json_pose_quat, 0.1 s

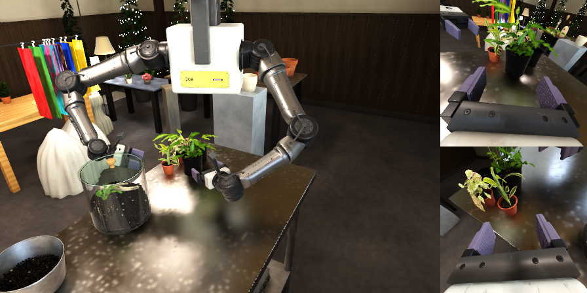R 282 -258 90, -28 89 -37, 95 30 0, 76. L 344 43 101, -75 -65 -9, -66 75 0, 94. Base. Camera 1291 253 711, -87 -14 -47, -15 99 -2
{"right": {"position": [0.282, -0.258, 0.090], "rotation": [0.451, -0.490, -0.668, -0.332], "gripper": 0.076}, "left": {"position": [0.344, 0.043, 0.101], "rotation": [0.631, 0.259, -0.692, 0.235], "gripper": 0.094}, "base": [0.000, 0.000, 0.000]}

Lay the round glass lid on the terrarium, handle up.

{"done": true}
